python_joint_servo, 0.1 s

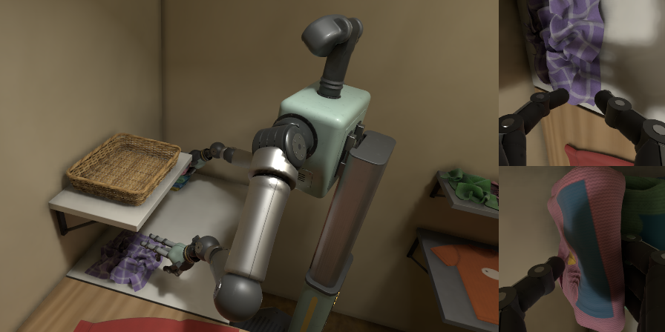R joints 15 -10 12 71 -11 -36 159, 723 -165 912, 77 18 -61, -58 -19 -79, 32, tips 0 -26 145, 23 24 147, 0 24 146, -23 24 147. L joints -29 55 -37 119 34 -38 44, 374 327 897, 70 9 -71, -70 -8 -71, 24, tips 0 22 145, 23 -99 132, 0 -20 146, -23 -102 129. Torso joints 925. Base. Camera -191 911 1833, 38 -76 -53, -85 -52 13
right.servo_j([0.264, -0.181, 0.213, 1.244, -0.191, -0.624, 2.778])
right.gripper.move(0.032)
right.move_thumb(0.000, -0.026, 0.145)
right.move_index(0.023, 0.024, 0.147)
right.move_middle(0.000, 0.024, 0.146)
right.move_ring(-0.023, 0.024, 0.147)
left.servo_j([-0.504, 0.962, -0.653, 2.073, 0.596, -0.668, 0.769])
left.gripper.move(0.024)
left.move_thumb(0.000, 0.022, 0.145)
left.move_index(0.023, -0.099, 0.132)
left.move_middle(0.000, -0.020, 0.146)
left.move_ring(-0.023, -0.102, 0.129)
torso.move(0.925)
base.move(0.000, 0.000, 0.000)

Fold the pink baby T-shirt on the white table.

right.servo_j([0.261, -0.181, 0.214, 1.245, -0.192, -0.623, 2.777])
right.gripper.move(0.031)
right.move_thumb(0.000, -0.025, 0.145)
right.move_ring(-0.023, 0.023, 0.147)
left.move_thumb(0.000, 0.021, 0.145)
left.move_index(0.023, -0.103, 0.128)
left.move_ring(-0.023, -0.103, 0.129)
